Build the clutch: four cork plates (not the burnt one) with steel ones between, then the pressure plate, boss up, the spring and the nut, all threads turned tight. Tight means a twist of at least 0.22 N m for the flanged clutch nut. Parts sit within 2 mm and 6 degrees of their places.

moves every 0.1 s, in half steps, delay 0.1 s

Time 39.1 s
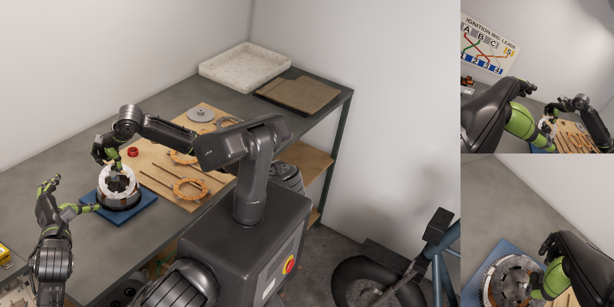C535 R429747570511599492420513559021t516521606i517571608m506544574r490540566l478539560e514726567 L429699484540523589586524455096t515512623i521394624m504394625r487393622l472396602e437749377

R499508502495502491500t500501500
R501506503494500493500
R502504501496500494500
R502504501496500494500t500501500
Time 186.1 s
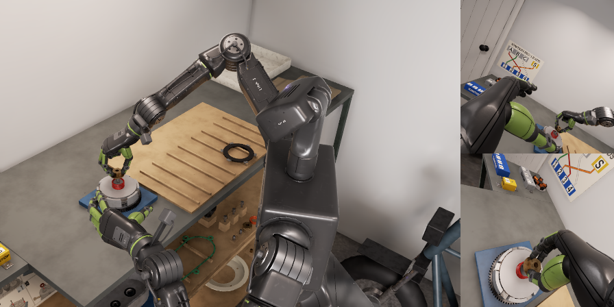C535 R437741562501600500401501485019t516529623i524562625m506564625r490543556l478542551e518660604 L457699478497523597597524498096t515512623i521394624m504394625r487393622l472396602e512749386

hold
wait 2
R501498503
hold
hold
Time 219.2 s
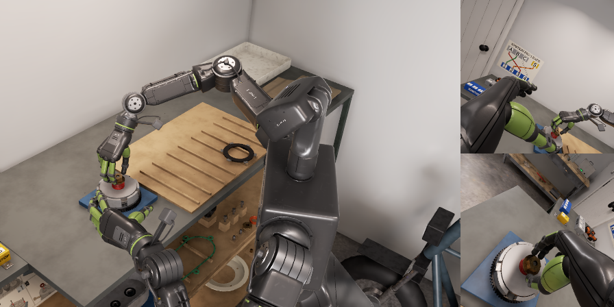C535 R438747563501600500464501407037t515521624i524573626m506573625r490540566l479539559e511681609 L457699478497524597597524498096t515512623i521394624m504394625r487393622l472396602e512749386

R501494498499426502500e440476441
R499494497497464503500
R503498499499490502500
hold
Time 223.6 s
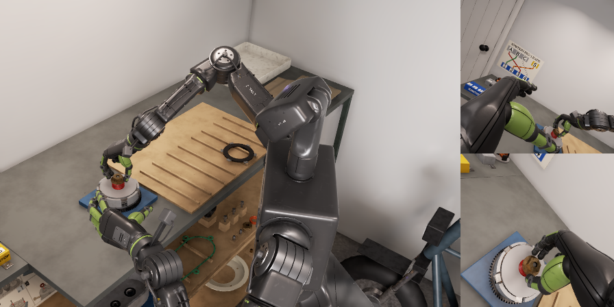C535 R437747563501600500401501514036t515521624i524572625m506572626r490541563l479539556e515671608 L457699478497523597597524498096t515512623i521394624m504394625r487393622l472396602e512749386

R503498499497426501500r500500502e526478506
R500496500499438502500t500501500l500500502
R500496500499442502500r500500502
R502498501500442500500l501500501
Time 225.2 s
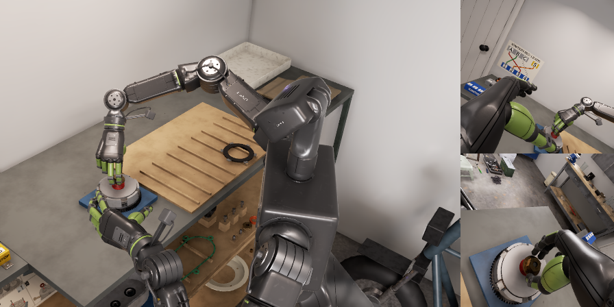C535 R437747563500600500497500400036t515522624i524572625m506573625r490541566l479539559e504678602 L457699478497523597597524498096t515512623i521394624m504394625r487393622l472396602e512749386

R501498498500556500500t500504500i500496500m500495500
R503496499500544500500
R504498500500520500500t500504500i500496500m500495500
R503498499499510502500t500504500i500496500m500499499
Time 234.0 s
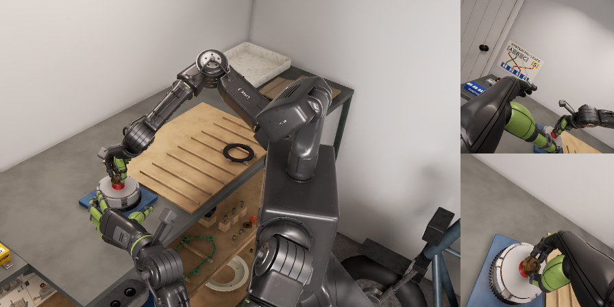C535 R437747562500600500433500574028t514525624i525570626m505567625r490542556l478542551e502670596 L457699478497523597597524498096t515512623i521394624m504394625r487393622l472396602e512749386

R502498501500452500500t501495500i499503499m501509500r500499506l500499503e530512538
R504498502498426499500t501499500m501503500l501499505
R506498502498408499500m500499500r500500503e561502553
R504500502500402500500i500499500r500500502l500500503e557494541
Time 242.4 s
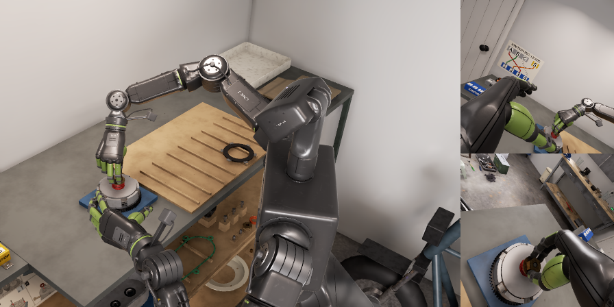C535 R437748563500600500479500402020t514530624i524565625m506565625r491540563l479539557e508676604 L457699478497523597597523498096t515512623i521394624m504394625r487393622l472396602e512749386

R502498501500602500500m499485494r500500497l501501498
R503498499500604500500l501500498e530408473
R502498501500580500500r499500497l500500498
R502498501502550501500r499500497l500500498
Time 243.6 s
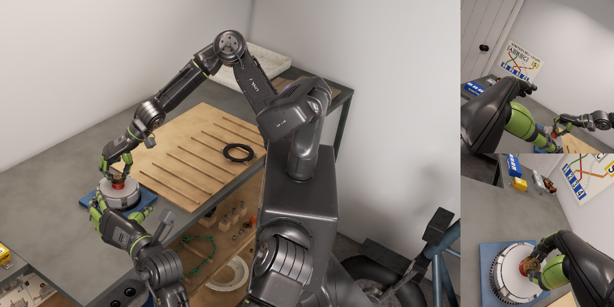C535 R437748563501600499402500479020t515530624i524565625m506565625r490542557l478541552e515653596 L457699478497523597597523498096t515512623i521394624m504394625r487393622l472396602e512749386

R502498501502540501500e496512505
R502498501502542501500e494518510
R502498501500544500500e489522511
R502498501500566500500e477534510
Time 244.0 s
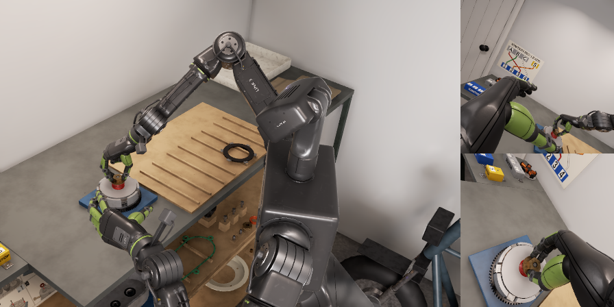C535 R437748563500600500401500510020t515530624i524565625m506564625r490542556l478542551e514657597 L457699478497523597597524498096t515512623i521394624m504394625r487393622l472396602e512749386

R500498500500590500500e458550502
R499498502500604500500e443550481
R501496503501600498500t503522492i498489496m500489495r500501500e440560478
R502496501503564499500t501509498i499496499m500496499e461550490
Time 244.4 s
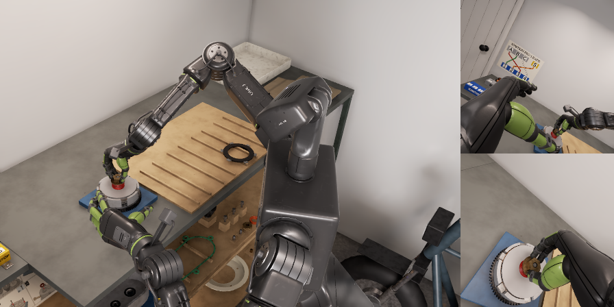C535 R437748563500600500431500573020t515529624i524564625m506564625r490542556l478542551e503668596 L457700478497523597597524498096t515512623i521394624m504394625r487393622l472396602e512749386

R502496501500520500500t500499500i500501500m500501500r500499500
R504496502500496500500t501498500i500504500m500503500r500499500
R504498502500488500500t501496500i500506500m500505500
R502498501500478500500t501493500i500508500m500508500r500499502l500499501
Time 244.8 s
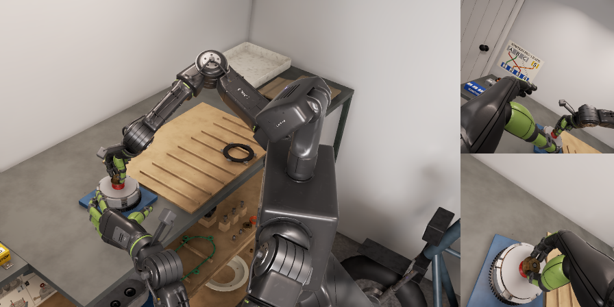C535 R437747563500600500435500576026t515526625i524568625m506567625r490542556l478542551e502671596 L457699478497523597597524498096t515512623i521394624m504394625r487393622l472396602e512749386

R502498501500464500500i500505500m500506500r500499506l501498505
R502500501500438500500t500497500m500503500l500498504
R502500501498414499500r500499504l501498506
R504498502498402499500r500500502e559504550
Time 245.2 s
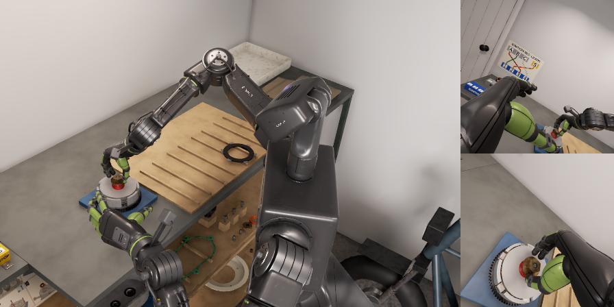C535 R437748563501600500409501541037t515521625i524573625m506573625r490541562l478540556e510672605 L457700478497523597597523498096t515512623i521394624m504394625r487393622l472396602e512749386

R504498500500402500500r500500502l501499504e550486531
R503498499499416502500e533474509
R501498498497434501500r500500502e519472497
R500496500497444501500r499500502
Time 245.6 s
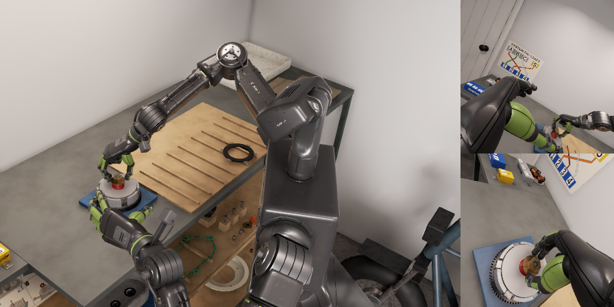C535 R437748563501600500402501480037t515521625i524573625m506573625r491541564l479539559e518668608 L457700478497523597597524498096t515512623i521394624m504394625r487393622l472396602e511749386

R500496500499444502500
R503498503500442500500
R504498502500442500500r500500501
R503498499500440500500
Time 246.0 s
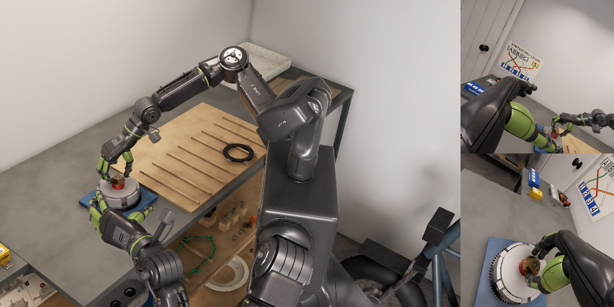C535 R437747563501600500419500442037t515521625i524573625m506573625r490540566l479539560e519676613 L457699478497523597597524498096t515512623i521394624m504394625r487393622l472396602e511749386

R503500499500432500500e478538500
R504500502500426500500e466514484
R503498499500420500500e452492465
R503498499500412500500e436482446
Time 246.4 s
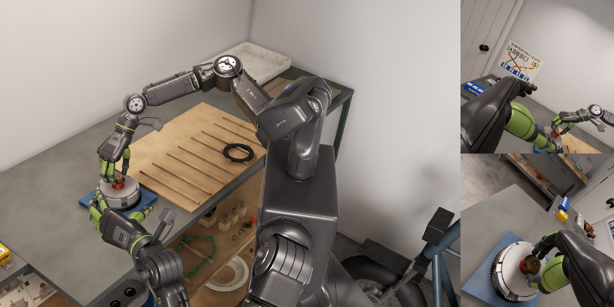C535 R437748563501600500453501412037t515521625i524573625m506573625r490540566l479539560e515681612 L457699478497524597597523498096t515512623i521394624m504394625r487393622l472396602e512749386

R501496498497418501500e437478438
R500494496497452501500
hold
hold
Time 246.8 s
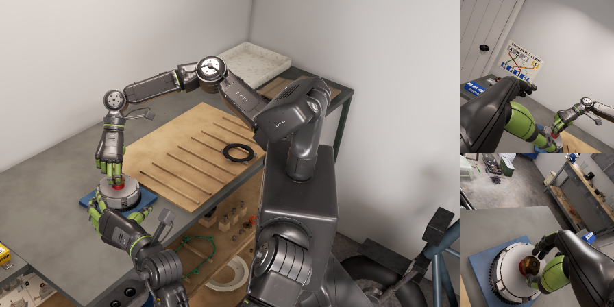C535 R437747563501600500497500400037t515521625i524573625m506573626r490540566l479539560e504678601 L457700478497523597597523498096t515512623i521394624m504394625r487393622l472396602e512749386

hold
hold
R502500501500514500500t500503500i500498500m500497500
R503500499499528502500t500506500i500495500m500495500e522496520
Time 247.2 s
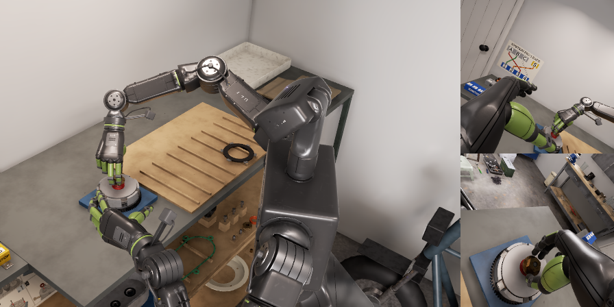C535 R437748563501600500493500400036t515521625i524572625m506572625r490540566l479539560e504677602 L457700478497523597597523498096t515512623i521394624m504394625r487393622l472396602e512749386

R503498499499534502500m500495500
R503496499500534500500t500505500i500495500m500498500
R502498501500524500500t500505500i500495500m500500499
R500498500501516503500t500505500i500495500
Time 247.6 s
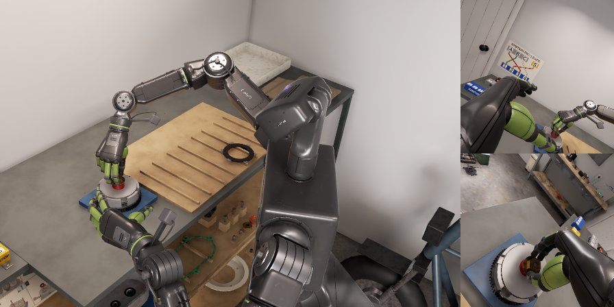C535 R437748563500600499471499404025t515527625i524567625m506569626r490540566l479539560e509675605 L457699478497523597597524498096t515512623i521394624m504394625r487393622l472396602e512749386

R500500500502520501500t500501500i500499500m500498500
R502500501500532500500t501511496i499495498m500493498r500500499l500501499e520498515
R502500501500560500500t502522492i498490496m500489496r500500497l500500497
R503498499500582500500t503523491i498489496m500488495l501500497
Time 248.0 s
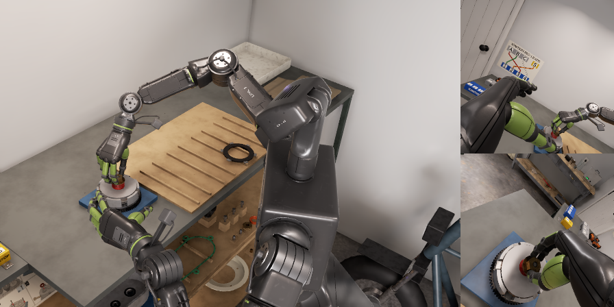C535 R437748563500600500446500416023t515529624i524566625m506568625r490540565l479539559e514672607 L457700478497523597597523498096t515512623i521394624m504394625r487393622l472396602e512749386

R503496499500572500500t503522493m500489496r500500497l501500497
R501496498500546500500t503524491i498488496m500487495r500500497l501501497
R501496498500530500500t504527490i498486496m500486495
R501496498500528500500t504525491i498488496m500487495r500500497l500500498
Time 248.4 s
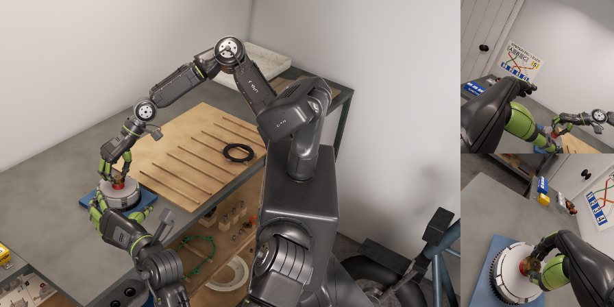C535 R437748563500600499417500444023t514529624i524566625m506568625r490540561l479540555e515660601 L457699478497523597597524498096t515512623i521394624m504394625r487393622l472396602e512749386

R501496498502528501500t504524491r500501497l500500498
R503496499502526501500t503522493i498490497m500489496l500500498e495470470
R503496499500526500500t503519494i498491498m500490497r500501497l500501498e499490491
R503496499501526498500t503520493i498490497m500489496e501498498
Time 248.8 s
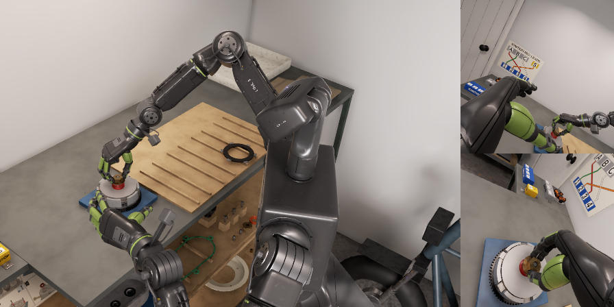C535 R437748563500600500408500461023t513529624i524566625m506568625r490541558l479540552e515654596 L457699478497523597597523498096t515512623i521394624m504394625r487393622l472396602e512749386

R503496499501528498500t503519494i498491497m500490496r500501498l500501499e501498498
R503496499500532500500l500501499e500500500
R503496499500536500500t504520493i498490497m500489496r500501499e497502501
R501496498500536500500r499501499e497508503
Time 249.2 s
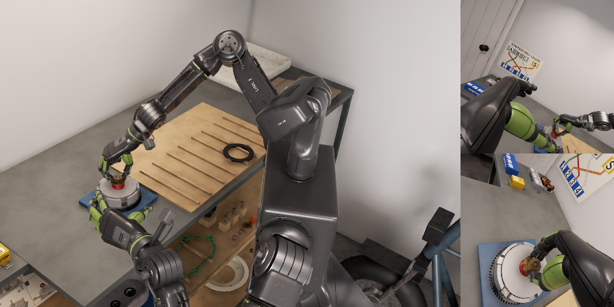C535 R437748563500600500401500483023t513529624i524566625m506569626r490542556l478541551e515653596 L457699478497523597597523498096t515512623i521394624m504394625r487393622l472396602e512749386

R500496500500534500500t504523492i498489497m499488495e495514507
R500496500500534500500t504520493i498490497m500489496e494516510
R500496500500544500500t504522493i498489497m500488496e489522511
R501496498500572500500t503519494i499491497m500490496e474538506
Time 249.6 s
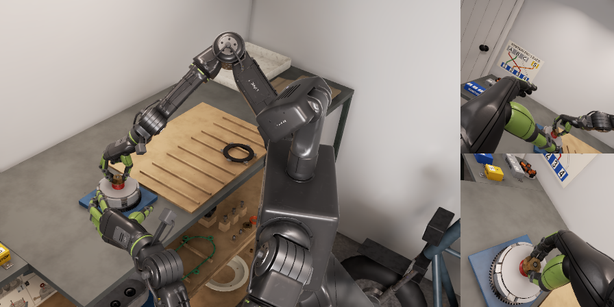C535 R437748563500600500401500512023t514529624i524565625m506568625r489543556l478541551e513657598 L457699478497523597597524498096t515512623i521394624m504394625r487393622l472396602e512749386

R501496498500598500500t503522493i498490497m500489496e455552499
R500496500500608500500t504524491i498489496m499488495e439554479
R500496500500596500500t504524492i498489497e442558478
R501496498500552500500t503515495i499495498m500493497r500499502l500499501
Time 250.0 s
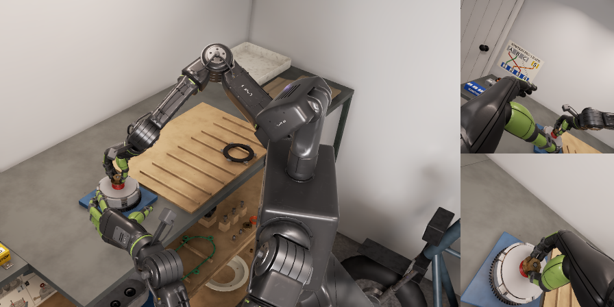C535 R437748562500600500433500575023t512529624i524565625m506568626r489543556l478541551e503669595 L457700478497523597597523498096t515512623i521394624m504394625r487393622l472396602e512749386

R502496501500512500500t503501499i500503500m501500499r501498507l500499503e493516501
R502496501500492500500t503493500i500507500m501504499r501498506l500499506
R502496501500486500500t503492501i500508501m500505500r500499504l501499505
R502498501499474497500t502493501r500500502l501499502
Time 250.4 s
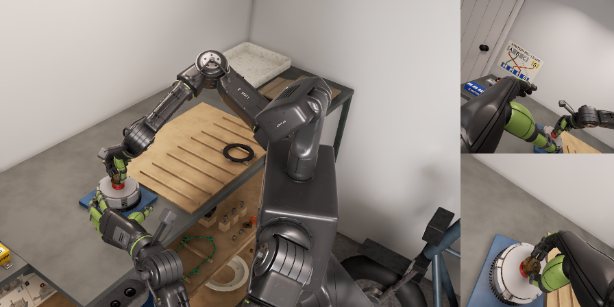C535 R437748563499600500434499575032t515524624i524571625m506571625r490540562l478540556e502671596 L457699478497523597597524498096t515512623i521394624m504394625r487393622l472396602e512749386

R503500499499456497500t501497500i500502500r500500502l500500502
R503500499500430500500r500500502l500500502
R504500502499410502500t500501500r500500502e557504551
R506500502498402499500r500500502
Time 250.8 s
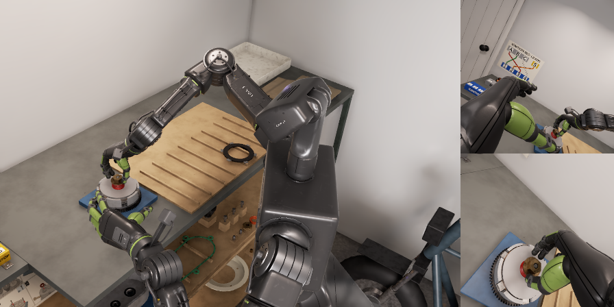C535 R437748562500600500407500536037t515521624i524572625m506573625r490540564l478540558e511671605 L457699478497523597597524498096t515512623i521394624m504394625r487393622l472396602e512749386

R504498500498406499500r500500502l501500501e545486527
R502498501497422501500e527468502
R500496500499438502500e514476497
R500496500499446502500l500499501
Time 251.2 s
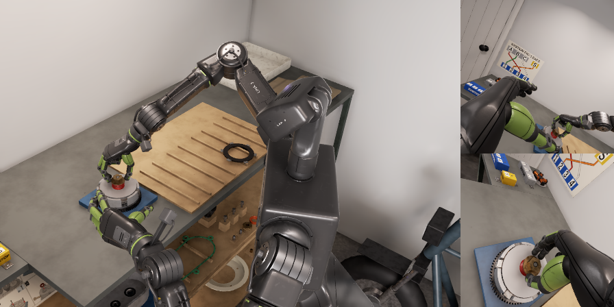C535 R437748562500600500403500477036t515521625i524572625m506573625r490540566l479540559e518667608 L457700478497523597597524498096t515512623i521394624m504394625r487393622l472396602e512749386

R502496501499446502500
R504500502500444500500
R502500501500442500500
R502498501500440500500
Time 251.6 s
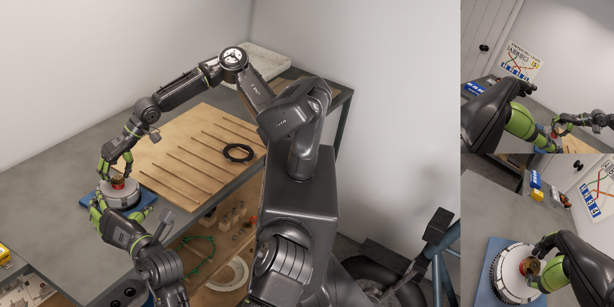C535 R437748563500600500417500444036t515521625i524572625m506573625r490540566l479539560e519674612 L457699478497523597597524498096t515512623i521394624m504394625r487393622l472396602e512749386

R503498499500434500500e479534498
R503498499500426500500e465506479
R503498499500420500500e451490462
R503498499499412502500e437478444
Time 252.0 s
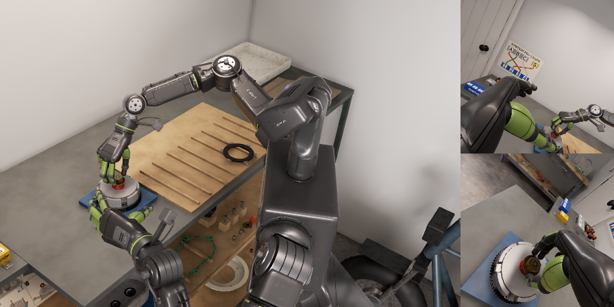C535 R437748563501600500462501408036t515521625i524572625m506573625r490540566l479539560e512680609 L457699478497523597597524498096t515512623i521394624m504394625r487393622l472396602e512749386

R501496498499420502500e438480440
R499494497499456502500
hold
hold
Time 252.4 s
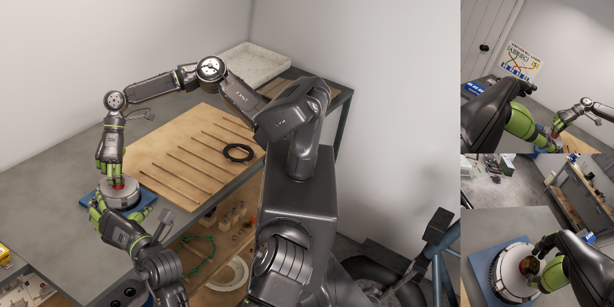C535 R437748563500600500497500400036t515521625i524572625m506573625r490540566l479539560e504678601 L457700478497523597597523498096t515512623i521394624m504394625r487393622l472396602e512749386

hold
R503498499500506500500t500505500i500496500m500495500
R503498499500512500500
R503498499500516500500t499505500i500495500m500495500
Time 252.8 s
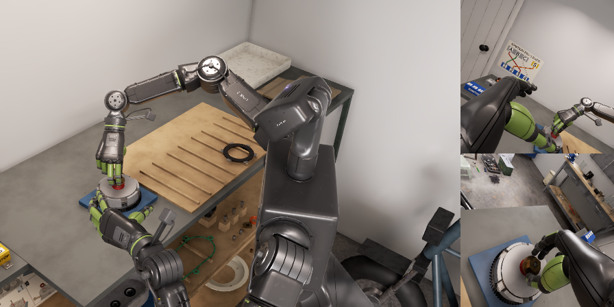C535 R437748563500600500493500400030t516525625i524570625m506569625r490540566l479539560e505677602 L457700478497523597597524498096t515512623i521394624m504394625r487393622l472396602e512749386

R504498500500516500500t499505500i500496500m500495500e514502512
R504496500500514500500t500505500i500496500m500495500
R502498501500514500500t500500499i500495500m500500499
R502498501500520500500t501500500i500495500
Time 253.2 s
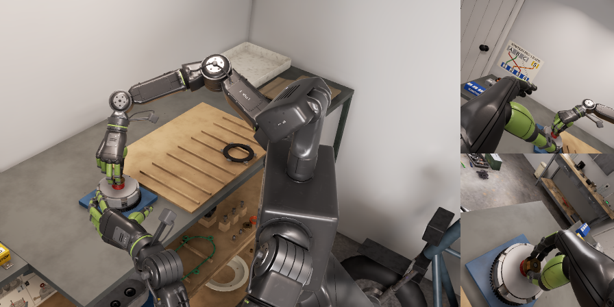C535 R437748562500600500482500402024t514527625i524566625m506568626r490540566l479539560e507677604 L457699478497523597597524498096t515512623i521394624m504394625r487393622l472396602e511749386

R502498501500532500500t501507498i499498499m500495498l500500499
R502498501500562500500t502518496i498494498m500490498r500500497l501501498
R502498501502588501500t502518495i498493497m500490497l501500497
R503498497500578500500t502515496m500493498r500500497l501501497e526432485
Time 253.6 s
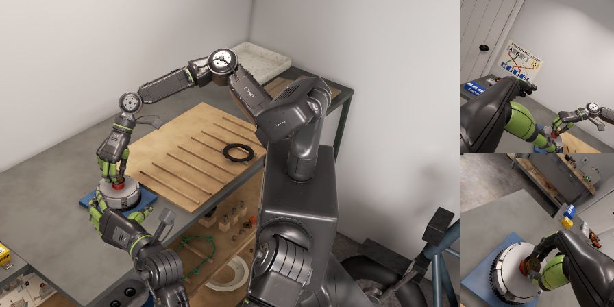C535 R437748563501600500442500419020t514530624i523565625m506565625r490540564l479539558e514670606 L457699478497523597597524498096t515512623i521394624m504394625r487393622l472396602e511749386

R503498497500554500500t503516495i499491497m500492497r500500497
R502498496500542500500t504519494m500491497r500500497l501500497
R502498496500540500500t505522493i499489497m500490496r500500497l500500498
R503496499502540501500t506526490i498488496m499488495r500500497l500500498e493450454
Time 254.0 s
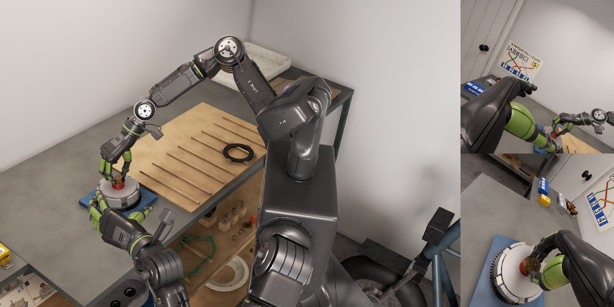C535 R437748563500600499419499442019t513530624i524564625m506564625r490540561l479539555e515661602 L457699478497523597597524498096t515512623i521394624m504394625r487393622l472396602e512749386

R503496499503536499500t506528490i498487496r500500497l500500498e497466466
R503498499501532498500t506527490m499487495l500501498e498486484
R503498499500528500500m500488495r500501498l500501498e500494496
R502498496500528500500e498498499
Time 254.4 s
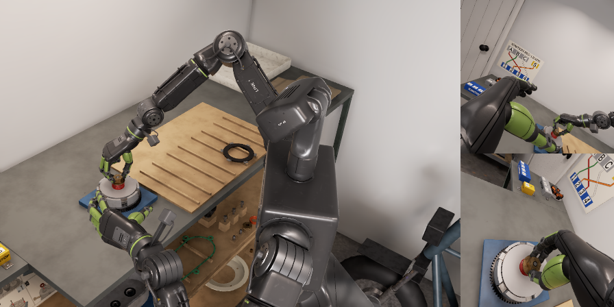C535 R438748563500600499406500465017t513531624i525564625m505563625r491540558l479540553e515654596 L457699478497523597597523498096t515512623i521394624m504394625r487393622l472396602e511749386

R501498498500528500500e498500499
R501496498500528500500t507526490r499501499l500501499e497500497
R501496498500528500500e497502497
R501496498500528500500t506521492i497489496m500491496e497506503
